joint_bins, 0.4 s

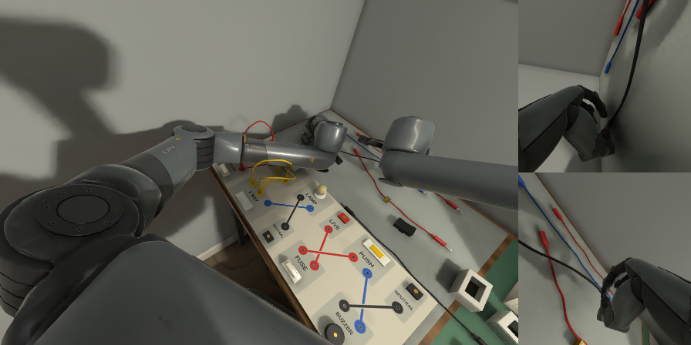R joints 92 54 -104 110 54 -83 102, 617 -166 872, -7 -27 -96, 92 -40 4, 0, tips 17 36 107, 25 57 109, 6 45 63, -14 43 56. L joints 57 34 -72 83 6 -80 52, 711 143 832, 22 61 -76, -98 16 -16, 9, tips 17 -28 108, 26 -65 109, 6 -43 75, -13 -40 67. Torso joints 581. Base. Head 28 52. Camera 132 35 1329, 53 29 -79, 47 -88 -1

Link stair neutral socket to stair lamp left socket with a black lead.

128 128 128 127 128 128 128 0 128 128 128 128 128 128 128 128 128 128 128 128 127 126 126 123 126 131 130 24 128 128 128 128 128 128 128 128 128 128 128 128 128 128 128 128 128 128
